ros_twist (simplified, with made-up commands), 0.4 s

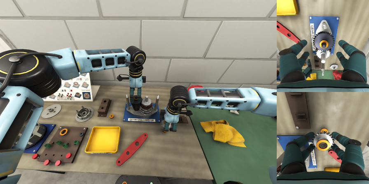R 368 -170 79, 0 0 -100, -100 9 0, 41, tips 19 -28 131, 19 29 131, -19 31 131, -19 -30 131. L 499 -6 182, -1 0 -100, 100 -7 -1, 79, tips 19 47 131, 19 -48 131, -19 -47 131, -19 47 131. Base. Head -2 45. Camera 137 -5 563, 71 -3 -70, -4 -100 0

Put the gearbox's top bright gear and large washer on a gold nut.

right_twist: {linear: {x: -0.007, y: -0.003, z: -0.091}, angular: {x: 0.00, y: 0.00, z: 0.00}}
right_gripper: {position: 0.026}
right_thumb: {thumb_x: 0.000, thumb_y: 0.000, thumb_z: 0.000}
right_index: {index_x: 0.000, index_y: 0.000, index_z: 0.000}
right_middle: {middle_x: 0.000, middle_y: 0.000, middle_z: 0.000}
right_ring: {ring_x: 0.000, ring_y: 0.000, ring_z: 0.000}
left_twist: {linear: {x: 0.000, y: 0.002, z: -0.068}, angular: {x: 0.00, y: 0.00, z: 0.00}}
left_gripper: {position: 0.079}
left_thumb: {thumb_x: 0.000, thumb_y: 0.000, thumb_z: 0.000}
left_index: {index_x: 0.000, index_y: 0.000, index_z: 0.000}
left_middle: {middle_x: 0.000, middle_y: 0.000, middle_z: 0.000}
left_ring: {ring_x: 0.000, ring_y: 0.000, ring_z: 0.000}
cmd_vel: {linear: {x: 0.000, y: 0.000}, angular: {z: 0.000}}
head: {pan: 0.00, tilt: 0.00}
